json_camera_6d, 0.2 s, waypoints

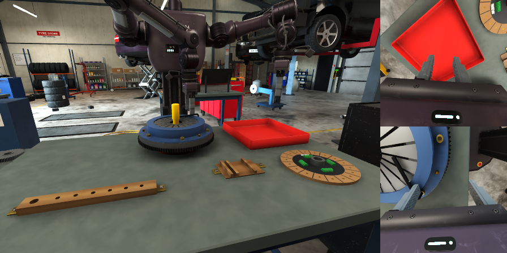R -2 -77 822, 1 95 32, -19 -31 93, 96. L 352 -137 732, 1 95 30, -45 27 -85, 37. Base. Camera 1135, -1 -96 -29
{"right": {"position": [-0.002, -0.077, 0.822], "rotation": [-0.982, 0.072, -0.172, -0.186, -0.308, 0.933], "gripper": 0.096}, "left": {"position": [0.352, -0.137, 0.732], "rotation": [0.895, 0.124, -0.429, -0.446, 0.270, -0.853], "gripper": 0.037}, "base": [0.000, 0.000, 0.000]}

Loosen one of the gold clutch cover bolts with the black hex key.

{"right": {"position": [0.025, -0.068, 0.799], "rotation": [-0.994, 0.041, -0.100, -0.108, -0.310, 0.944], "gripper": 0.096}, "left": {"position": [0.351, -0.137, 0.732], "rotation": [0.895, 0.123, -0.430, -0.447, 0.271, -0.853], "gripper": 0.037}, "base": [0.000, 0.000, 0.000]}
